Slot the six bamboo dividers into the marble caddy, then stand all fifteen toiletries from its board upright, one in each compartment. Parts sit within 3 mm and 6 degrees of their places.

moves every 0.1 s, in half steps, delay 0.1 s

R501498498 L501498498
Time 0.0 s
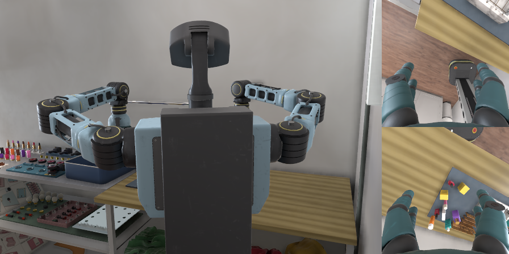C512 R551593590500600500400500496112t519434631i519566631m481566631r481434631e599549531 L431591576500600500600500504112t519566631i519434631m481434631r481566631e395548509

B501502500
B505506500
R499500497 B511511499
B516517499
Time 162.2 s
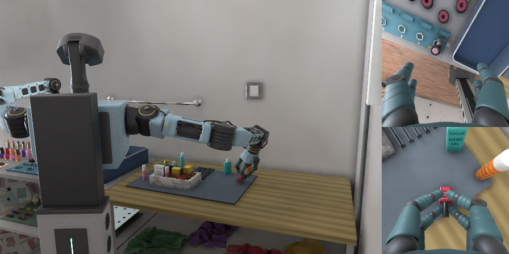C512 R558639629478591534584500554003t519489630i519509629m481513630r481487631e527575549 L330591671500600500600500500112t519566631i519434631m481434631r481566631e292547606

R476488506465500478500t500506498
R476490508465500478500t500502500i500497499m500489496r500511496
R476492508465500478500t500496502i500505502m500497499r500503499
R476494506466500477500
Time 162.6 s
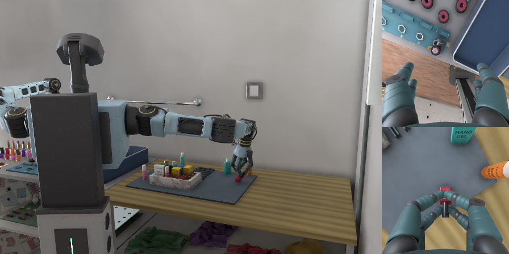C512 R554637630493599511584500554000t519492629i519505628m481512630r481488631e528569555 L330591671500600500600500500112t519566631i519434631m481434631r481566631e292547606

R476494506464500476500t500498501
R476496508463500478500t500503498i500496498m500491496r500509496
R478498509463500478500t500507496i500490495m500485493r500515493
R479502509465500478500t500507497i500490495r500515493
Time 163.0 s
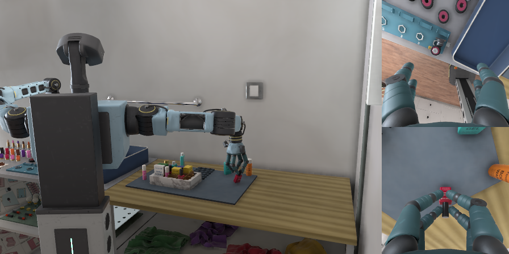C512 R551636631507599489584500554000t519491629i519507628m481513630r481488630e529565566 L330591671500600500600500500112t519566631i519434631m481434631r481566631e292547606

R481504510465500478500i500493497
R482504513466500477500t500498501i500502501m500494498r500506498
R484506513466500477500t500496501i500505502m500497499r500503499
R486508514465500478500t500496501e473502590 Le501502503
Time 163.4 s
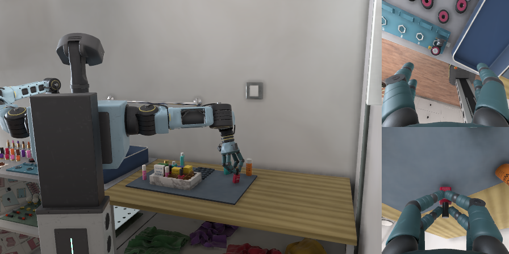C512 R548637633521592468584500554000t519492629i519506628m481513630r481488630e526562581 L330591671500600500600500500112t519566631i519434631m481434631r481566631e292547606

R488510515467500479500t500500501i500500501m500494498r500506498
R490508509478500485500t500505498i500493497m500488495r500512495
Rt500507497i500489495m500485493r500516493
Rm500485494
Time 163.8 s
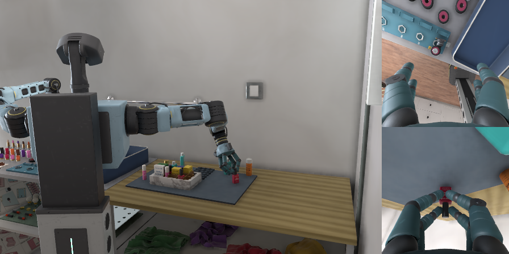C512 R547639635530583452584500554000t519491629i519507629m481513630r481488630e523563591 L330591672500600500600500500112t519566631i519434631m481434631r481566631e292547606

Rt500502500i500497499m500489496r500511496
Rt500496502i500505502m500497499r500503499
Rm500497499
Rt500498501
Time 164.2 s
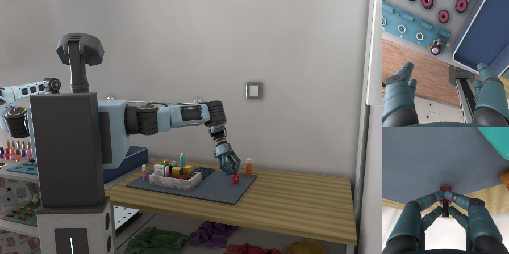C512 R547639635531582452584500554000t519490630i519507629m481513630r481487631e522563592 L330591671500600500600500500112t519566631i519434631m481434631r481566631e292547606

Rt500503498i500496498m500491496r500509496
Rt500505498i500493497m500488495r500512495
Rt500501499i500497499m500492497r500507497
Rt500493502i500508502m500501500r500499500
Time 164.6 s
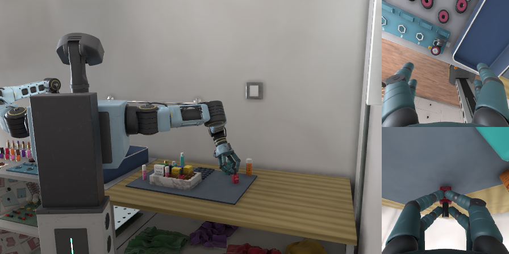C512 R546639635531582452584500554000t519492629i519505628m481512630r481488630e522563592 L330591671500600500600500500112t519566631i519434631m481434631r481566631e292547606

Rt500489502i500514503m500507501r500493501
Rt500490502i500513503m500508501r500493501
Rr500494501
Rm500503500r500497500
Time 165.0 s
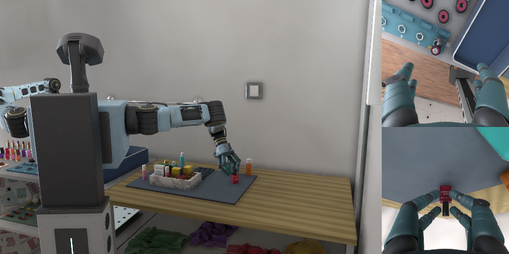C512 R546639635531582452584500554020t519481631i519517631m481519631r481482631e522563592 L330591671500600500600500500112t519566631i519434631m481434631r481566631e292547606

hold
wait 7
R498490499
R495478502
R494468504
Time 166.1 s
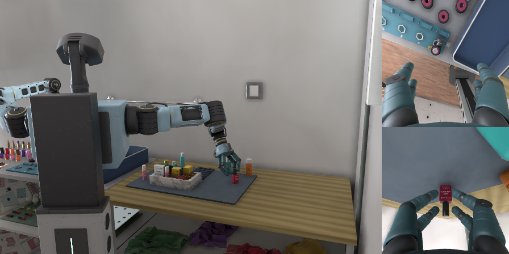C512 R546638635531582452584500554024t519480631i519519631m481520631r481480631e522563591 L330591671500600500600500500112t519566631i519434631m481434631r481566631e292547606

R494462504
R499468497507500505500
R507474488515500510500
R514480475527500519500
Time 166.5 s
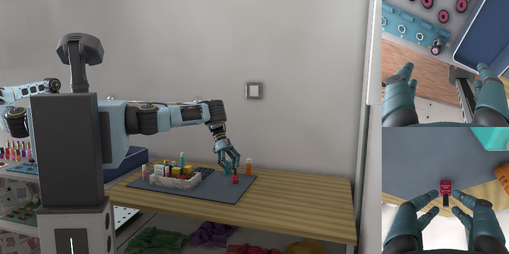C512 R546632636530584454584500554024t519480631i519520631m481520631r481480631e524561587 L330591671500600500600500500112t519566631i519434631m481434631r481566631e292547606

R518482468536500524500
R518486470538502525500
R514488473535502522500
R513488477531502520500
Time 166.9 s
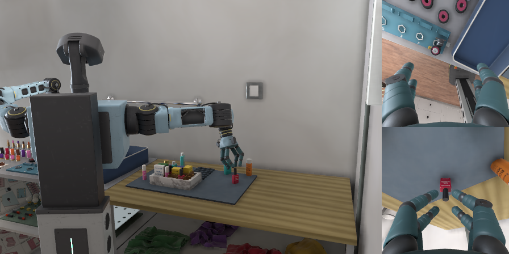C512 R549630632519594470584500554024t519480631i519520631m481520631r481480631e528562574 L330591671500600500600500500112t519566631i519434631m481434631r481566631e292547606

R514488475531500520500
R515488476533500521500
R514490473532500518500
R510496480523502513500e495524456
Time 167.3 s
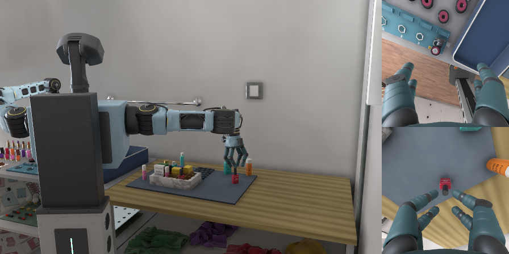C512 R551628628505600492585500553024t519480631i519520631m481520631r481480631e529566557 L330591671500600500600500500112t519566631i519434631m481434631r481566631e292547606

R505500487e496516475
R500502496503500503500
R499502497
hold
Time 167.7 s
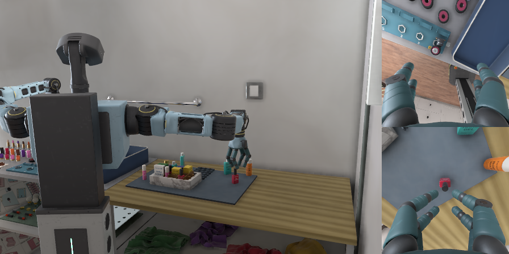C512 R552628626500600500585500553024t519480631i519520631m481520631r481480631e528568554 L330591671500600500600500500112t519566631i519434631m481434631r481566631e292547606

R499500497
hold
hold
hold
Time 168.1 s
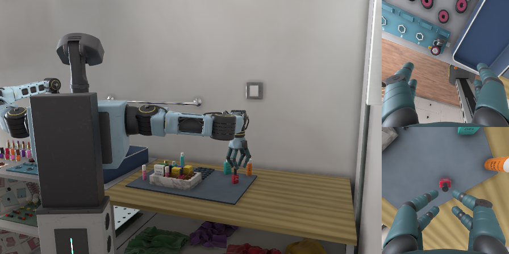C512 R552628626500600500585500553024t519480631i519520631m481520631r481480631e528568554 L330591671500600500600500500112t519566631i519434631m481434631r481566631e292547606

R498508499
R496518500
R496528500
R496530499
R499526497
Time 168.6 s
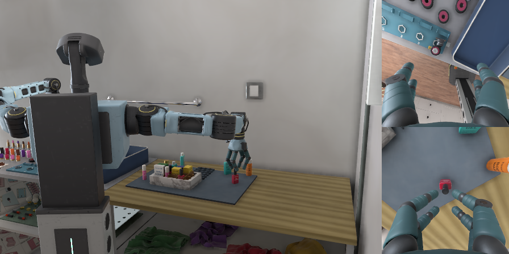C512 R552631627500600499585500553024t519480631i519520631m481520631r481480631e528568554 L330591671500600500600500500112t519566631i519434631m481434631r481566631e292547606

R499518497t500505500i500495500m500494500r500505500
R498510499m500490500
Rt500505500i500494500m500495500r500505500
R498502499t500505500i500494500m500495500r500505500
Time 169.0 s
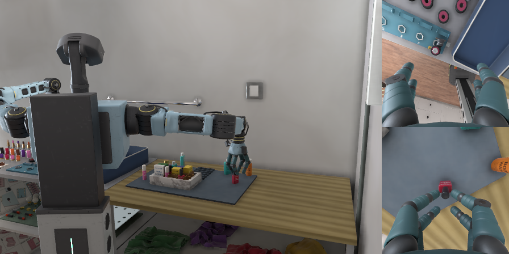C512 R552636627500600499585500553016t519484631i519516631m481514631r481484631e528568555 L330591671500600500600500500112t519566631i519434631m481434631r481566631e292547606

Rt500503500i500498500m500499500r500503500
Rt500504498i500493497m500493498r500506498
Rt500508496i500487494m500488495r500511495
Rt500510495i500484492m500485493r500514493
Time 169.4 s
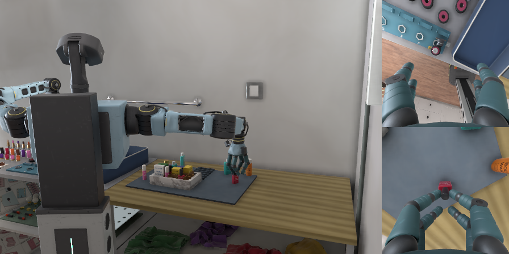C512 R552636627500600500585500553010t519487631i519513631m481510630r481489630e528568555 L330591671500600500600500500112t519566631i519434631m481434631r481566631e292547606

R499496497
R497486497t500510496i500484493
R491474496502498501500r500509496
R469464497502490501500
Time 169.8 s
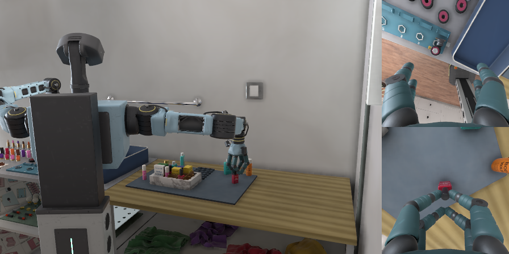C512 R552635627500600500585500553009t519488630i519512631m481505628r481493628e528568555 L330591671500600500600500500112t519566631i519434631m481434631r481566631e292547606

R442456495500482500500
R408452493500472500500
R384448491500464500500e495512479
R368446489500458500500
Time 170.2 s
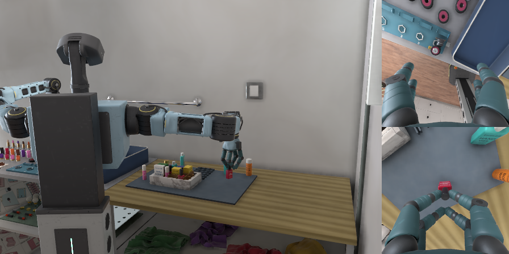C512 R540627626500600500577500563009t519488630i519512631m481505628r481493628e528569550 L330591671500600500600500500112t519566631i519434631m481434631r481566631e292547606

R363448489500456500500
R368454489497458501500
R376460490497462501500
R392468492499468502500
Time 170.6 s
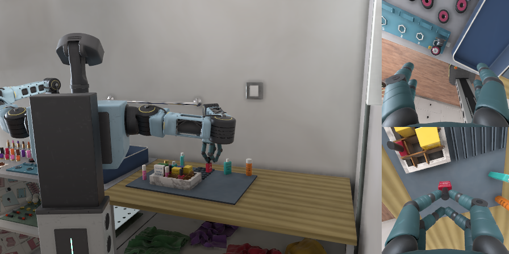C512 R517618625501600501558499581009t519488630i519512631m481505628r481493628e528569549 L330591671500600500600500500112t519566631i519434631m481434631r481566631e292547606

R411480492499472502500e504496525
R438498494499480504500
R461514496499488504500
R480522497
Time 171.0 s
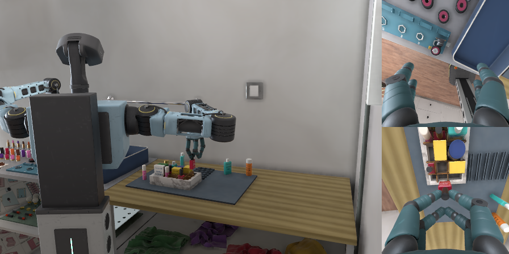C512 R503615624501600500545499589009t519488630i519512631m481505628r481493628e528569552 L330591671500600500600500500112t519566631i519434631m481434631r481566631e292547606

R493520497
R499512497
R499506497
hold
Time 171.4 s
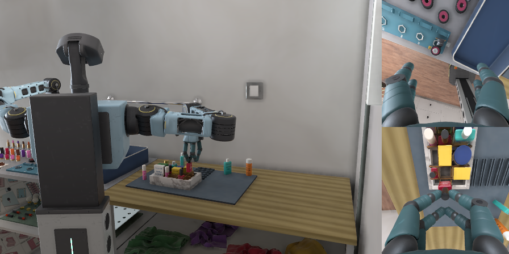C512 R501619624500600500544500590009t519488630i519512631m481505628r481493628e528568552 L330591671500600500600500500112t519566631i519434631m481434631r481566631e292547606

R499502497
hold
hold
hold
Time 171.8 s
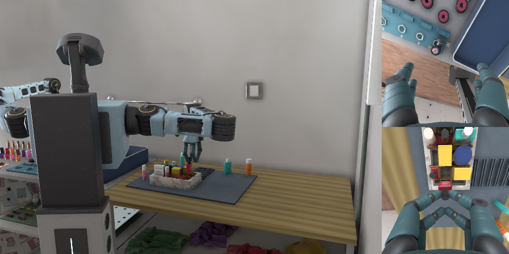C512 R501620623500600500544500590009t519488630i519512631m481505628r481493628e528568552 L330591671500600500600500500112t519566631i519434631m481434631r481566631e292547606

hold
hold
hold
R501498498
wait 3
R499508497501500498500
R499516497501502496500
R499522497
R501524498
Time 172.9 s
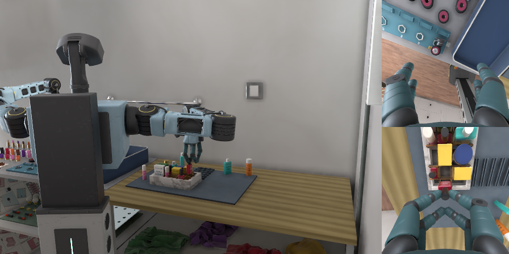C512 R501621623501600500544500590009t519488630i519512631m481505628r481493628e528568552 L330591671500600500600500500112t519566631i519434631m481434631r481566631e292547606

R501528498
R501532498
R499536497
R499536497
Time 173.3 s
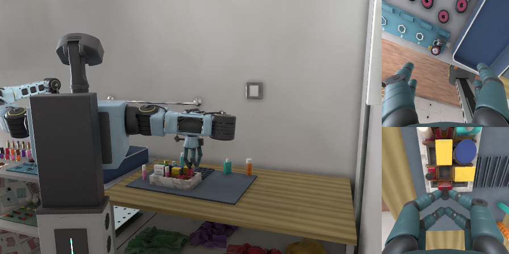C512 R501627623501600500544499590009t519488630i519512631m481505628r481493628e528568552 L330591671500600500600500500112t519566631i519434631m481434631r481566631e292547606

R499530497
R498520499
hold
hold
